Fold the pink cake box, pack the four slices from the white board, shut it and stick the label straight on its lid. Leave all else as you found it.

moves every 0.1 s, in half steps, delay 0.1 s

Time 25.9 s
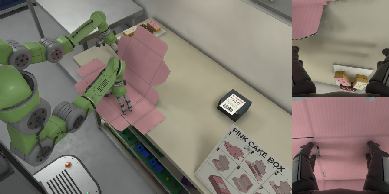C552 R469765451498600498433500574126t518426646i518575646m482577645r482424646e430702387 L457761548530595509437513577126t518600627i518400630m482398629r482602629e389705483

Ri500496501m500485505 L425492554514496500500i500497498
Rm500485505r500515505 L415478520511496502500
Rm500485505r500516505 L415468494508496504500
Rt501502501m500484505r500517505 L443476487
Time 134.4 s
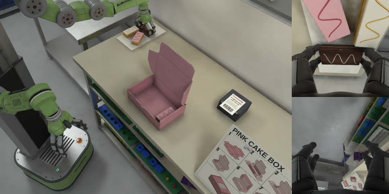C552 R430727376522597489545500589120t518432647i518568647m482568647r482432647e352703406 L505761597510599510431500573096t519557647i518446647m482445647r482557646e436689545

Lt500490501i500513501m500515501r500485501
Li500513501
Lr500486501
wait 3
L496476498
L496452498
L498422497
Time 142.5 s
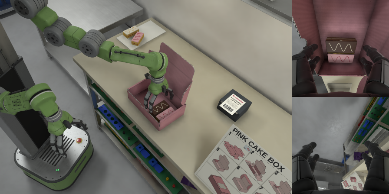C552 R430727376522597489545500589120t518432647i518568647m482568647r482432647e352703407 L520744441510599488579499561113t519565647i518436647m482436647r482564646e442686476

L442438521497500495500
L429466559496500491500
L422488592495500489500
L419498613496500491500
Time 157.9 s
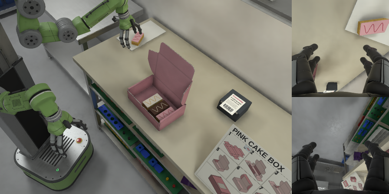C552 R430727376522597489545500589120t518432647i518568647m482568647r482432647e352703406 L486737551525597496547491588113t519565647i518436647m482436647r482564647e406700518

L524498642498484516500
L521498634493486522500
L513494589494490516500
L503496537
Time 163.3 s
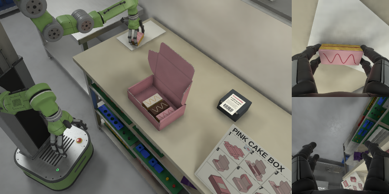C552 R430727376522597489545500589120t518432647i518568647m482568647r482432647e352703406 L491762576513599495536500593095t519557647i518446647m482445647r482556646e420701534

L497452499
L498418497
L494402487501502497500
L491406458506506491500
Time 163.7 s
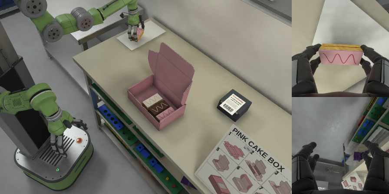C552 R430727376522597489545500589120t518432647i518568647m482568647r482432647e352703406 L491748576514599495536499593095t519557647i518446647m482445647r482556646e420695533

L487428425509510485500
L482454392507514486500
L479472373504516488500
L477488364500518493500
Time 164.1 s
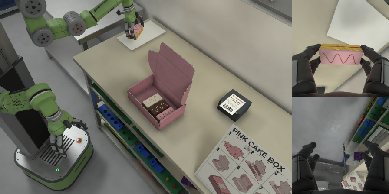C552 R430727376522597489545500589120t518432647i518568647m482568647r482432647e352703406 L488737557524597500543489589095t519557647i518446647m482445647r482556646e409699520

L479496363499518498500
L479500363497518502500
L481500362495518503500
L482500363494518502500
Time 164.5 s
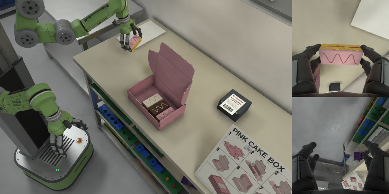C552 R430727376522597489545500589120t518432647i518568647m482568647r482432647e352703406 L485736529525597497554489584095t519557647i518446647m482445647r482556646e400701509

L484500362494518502500
L490500361495518503500
L497500361495520503500
L508500363495520503500
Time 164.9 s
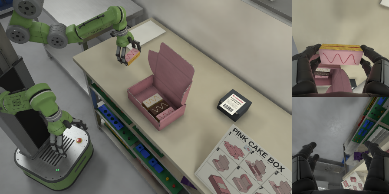C552 R429727376522597489545500589120t518432647i518568647m482568647r482432647e352703406 L483736501523597492564492576095t519557647i518446647m482445647r482556646e396700503

L522500366497518502500
L542500372497518502500
L559500375498518504500
L568498378500518512500
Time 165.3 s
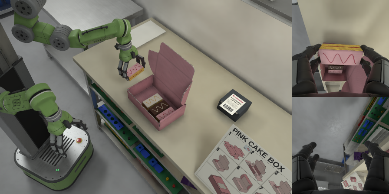C552 R429727376522597489545500589120t518432647i518568647m482568647r482432647e352703406 L491737475519598488573494568095t519557647i518446647m482445647r482556646e407698496

L567498387503516519500
L543496426503512515500
L515496468
hold
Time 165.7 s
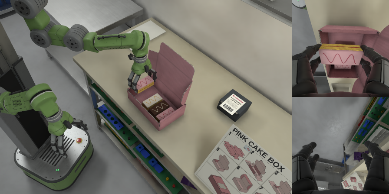C552 R430727376522597489545500589120t518432647i518568647m482568647r482432647e352703407 L501737459507599490579500562095t519557647i518446647m482445647r482556646e423690488

hold
hold
hold
hold
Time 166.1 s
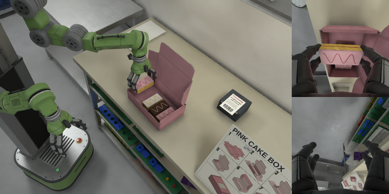C552 R429727376522597489545500589120t518432647i518568647m482568647r482432647e352703407 L500736459509599489579500562095t519557647i518446647m482445647r482556646e423690488

L502502499
hold
hold
hold
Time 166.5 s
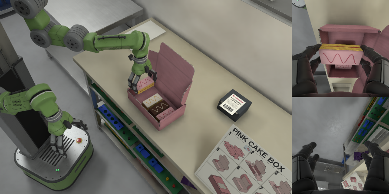C552 R430727376522597489545500589120t518432647i518568647m482568647r482432647e352703407 L501737459508599489579500562095t519557647i518446647m482445647r482556646e423690488

L512522514
L525550524
L523572521
L510576508
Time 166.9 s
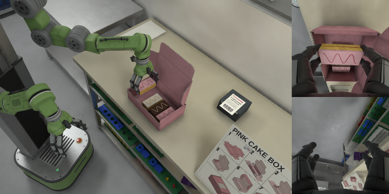C552 R430727376522597489545500589120t518432647i518568647m482568647r482432647e352703407 L504746462508599489579501561095t519557647i518446647m482445647r482556646e425694489

L499574503
L496568501
L496554501
L496538501
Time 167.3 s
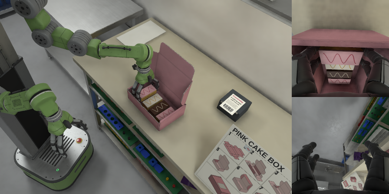C552 R430727376522597489545500589120t518432647i518568647m482568647r482432647e352703407 L505760463508599489579501562095t519557647i518446647m482445647r482556646e425700489

L498520501
hold
hold
hold
hold
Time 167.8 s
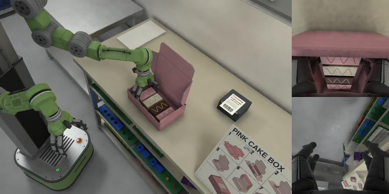C552 R430727376522597489545500589120t518432647i518568647m482568647r482432647e352703407 L505763463508599489579500562095t519557647i518446647m482445647r482556646e424701489

hold
L496496501
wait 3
Lt500496501i500507501m500507501r500492501
Lt500499500i500500501m500500501r500500501
Lt500501500i500499500m500499500r500501500
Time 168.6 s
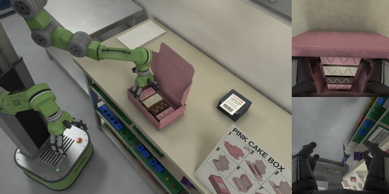C552 R430727376522597489545500589120t518432647i518568647m482568647r482432647e352703407 L504762463508599489579500562097t519558647i518445647m482444647r482557647e424701489

Lt500502500i500499500m500499500r500502500
Lt500503500i500498500m500498500r500502500
Lt500503500i500497500m500497500r500503500
Lt500505500i500492500m500493500r500506500
hold
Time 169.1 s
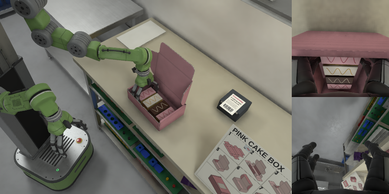C552 R430727376522597489545500589120t518432647i518568647m482568647r482432647e352703407 L504762463508599489579500562103t519561647i518442647m482441647r482560647e424701489

hold
hold
hold
hold
hold
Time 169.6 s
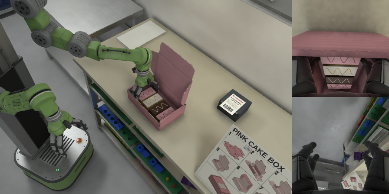C552 R430727376522597489545500589120t518432647i518568647m482568647r482432647e352703407 L504762463508599489579500562113t519565647i518436647m482436647r482564647e424701489

hold
L497480499
L497446499
L497420499
L496412501
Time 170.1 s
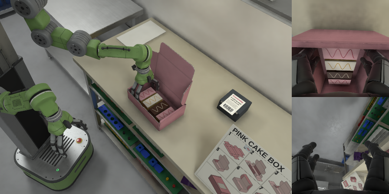C552 R430727376522597489545500589120t518432647i518568647m482568647r482432647e352703407 L505753463509599489579500562113t519565647i518436647m482436647r482564647e424698489

L483414492500498500500
L467418479500496500500
L439432469499488498500
L412448465496476498500e429500501
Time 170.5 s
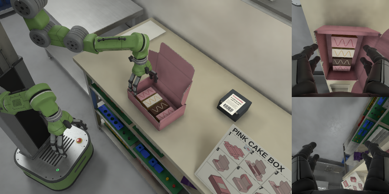C552 R430727376522597489545500589120t518432647i518568647m482568647r482432647e352703407 L499737459511599489576499565113t519565647i518436647m482436647r482564647e419692489

Re502498499 L392462463495466496500e414524504
L388468464494462494500
L386470465494460494500
L388470464492460496500
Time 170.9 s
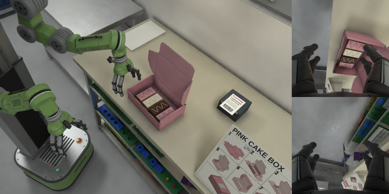C552 R429727376522597489545500589120t518432647i518568647m482568647r482432647e352703406 L477730451519597489557498582113t519565647i518436647m482436647r482564647e400697491

L410480473494468499500
L452490486
L487498494499494503500
hold
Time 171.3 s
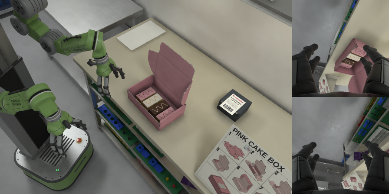C552 R429727376522597489545500589120t518432647i518568647m482568647r482432647e352703406 L465727448522597489544500590113t519565647i518436647m482436647r482564647e393700492

Le503510498
hold
hold
hold
